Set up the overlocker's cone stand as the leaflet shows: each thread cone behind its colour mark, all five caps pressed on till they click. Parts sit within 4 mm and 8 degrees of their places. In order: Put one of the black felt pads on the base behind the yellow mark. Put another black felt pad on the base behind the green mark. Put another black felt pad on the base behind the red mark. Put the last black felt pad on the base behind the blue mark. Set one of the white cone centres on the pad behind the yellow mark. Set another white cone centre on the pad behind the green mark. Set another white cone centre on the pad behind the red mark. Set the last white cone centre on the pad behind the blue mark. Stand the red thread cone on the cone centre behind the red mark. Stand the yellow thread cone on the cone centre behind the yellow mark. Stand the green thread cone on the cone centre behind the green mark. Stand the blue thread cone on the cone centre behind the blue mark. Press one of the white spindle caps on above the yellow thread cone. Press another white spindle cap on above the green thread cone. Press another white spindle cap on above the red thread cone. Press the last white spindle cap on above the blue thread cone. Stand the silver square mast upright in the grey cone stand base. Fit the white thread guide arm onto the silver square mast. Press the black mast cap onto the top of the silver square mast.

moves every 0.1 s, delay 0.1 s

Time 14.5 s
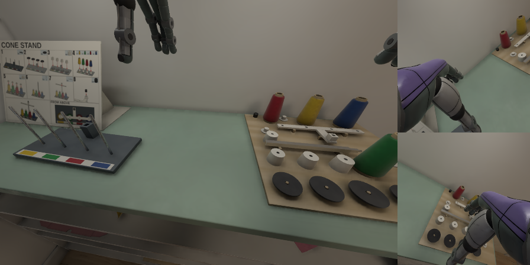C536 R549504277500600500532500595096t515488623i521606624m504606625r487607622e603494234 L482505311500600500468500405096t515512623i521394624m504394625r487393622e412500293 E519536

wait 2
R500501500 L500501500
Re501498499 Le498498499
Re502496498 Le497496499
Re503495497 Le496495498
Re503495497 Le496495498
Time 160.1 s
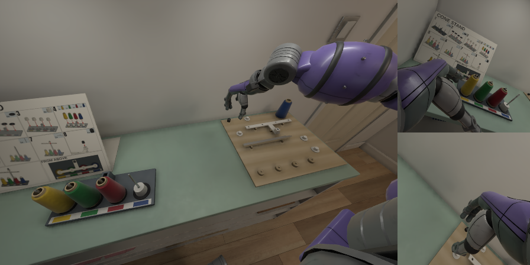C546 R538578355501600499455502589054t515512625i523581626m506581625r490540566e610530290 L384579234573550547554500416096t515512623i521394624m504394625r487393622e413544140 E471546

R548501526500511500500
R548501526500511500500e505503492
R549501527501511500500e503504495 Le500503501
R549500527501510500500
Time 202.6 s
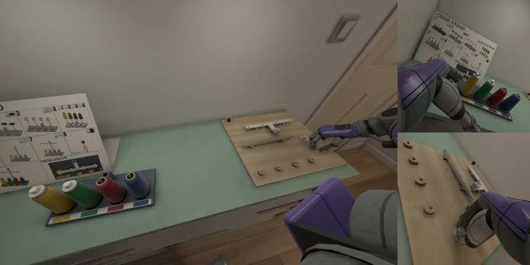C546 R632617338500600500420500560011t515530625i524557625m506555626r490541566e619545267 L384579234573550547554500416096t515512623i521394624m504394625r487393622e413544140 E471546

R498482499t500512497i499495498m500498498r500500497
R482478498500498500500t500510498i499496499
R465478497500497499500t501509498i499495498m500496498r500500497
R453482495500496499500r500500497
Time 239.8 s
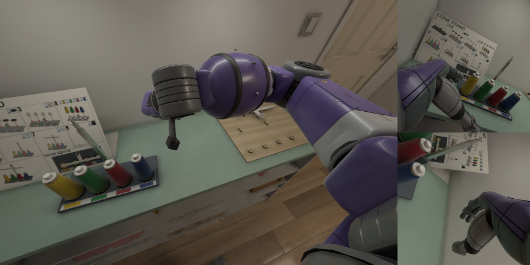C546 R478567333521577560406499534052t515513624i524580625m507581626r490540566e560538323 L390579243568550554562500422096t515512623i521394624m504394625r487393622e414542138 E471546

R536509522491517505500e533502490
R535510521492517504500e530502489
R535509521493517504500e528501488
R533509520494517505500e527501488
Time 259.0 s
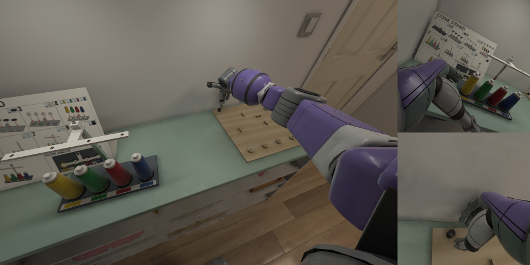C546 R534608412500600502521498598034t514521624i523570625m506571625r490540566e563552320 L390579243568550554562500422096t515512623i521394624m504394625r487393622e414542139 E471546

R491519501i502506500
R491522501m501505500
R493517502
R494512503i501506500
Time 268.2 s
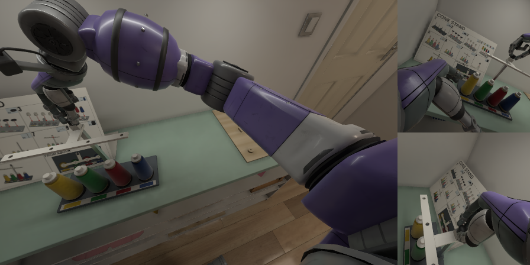C546 R418555315489599489409494540011t514533624i524559626m506559625r490543556e515536319 L390579243568550554562500422096t515512623i521394624m504394625r487393622e414542138 E471546

R500500500t500498500i500502500m500502500
R500496500t500498500i500503500m500503500
R501488500t500494500i500507500m500507500r500499502
R504480500r500499505
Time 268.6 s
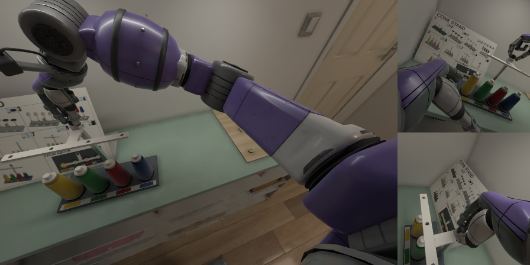C546 R418555315490599489409495540015t514531624i524561626m506561625r490543556e515536319 L390579243568550554562500422096t515512623i521394624m504394625r487393622e414542138 E471546

R515477502r500499505
R529478505m500502500r500499506
R540485508t501499500r500499505
R546493509r500499504e541501511
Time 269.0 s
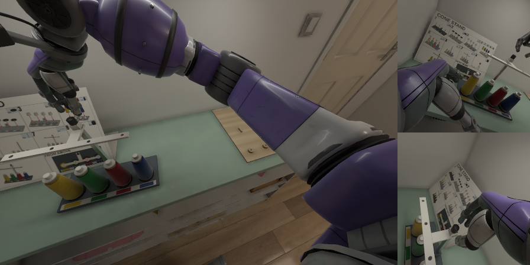C546 R425546316490599489409495540026t514526624i524567626m506568625r490541562e520532321 L390579243568550554562500422096t515512623i521394624m504394625r487393622e414542138 E471546

R547498509e542503509
R545499508e540504506
R535500506e531503503
R523500504
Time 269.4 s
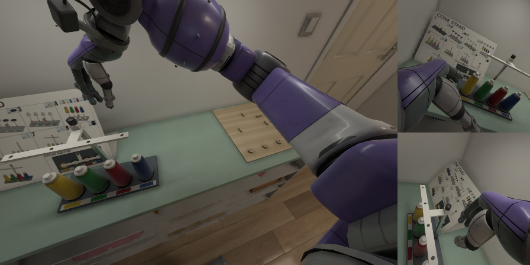C546 R444544319489599490409494541027t515526624i524568626m506568625r490540566e537534324 L390579243568550554562500422096t515512623i521394624m504394625r487393622e414542138 E471546

R512500502
R504500501
hold
hold
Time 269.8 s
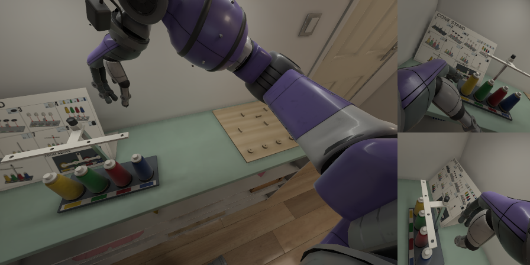C546 R451544320489599489409495540027t515526624i524568626m506568625r490540566e543535325 L390580243568550554562500422096t515512623i521394624m504394625r487393622e414542138 E471546

hold
hold
hold
hold
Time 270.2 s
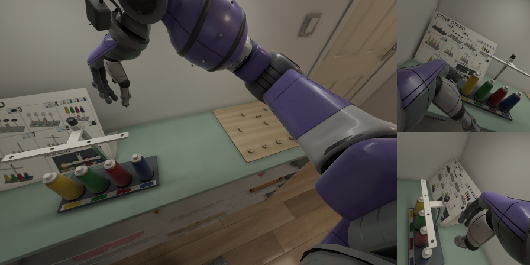C546 R451544320490599489409495540027t515526624i524568626m506568625r490540566e543535325 L390580243568550554562500422096t515512623i521394624m504394625r487393622e414542138 E471546

hold
hold
hold
hold
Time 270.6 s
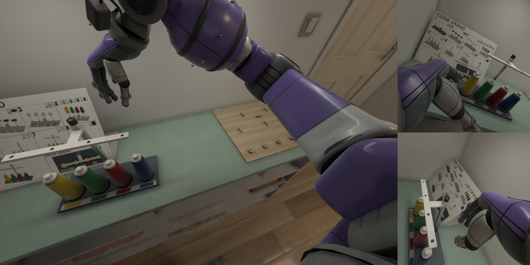C546 R451544320490599489409495540027t515526624i524568626m506568625r490540566e543535325 L390580243568550554562500422096t515512623i521394624m504394625r487393622e414542138 E471546

done
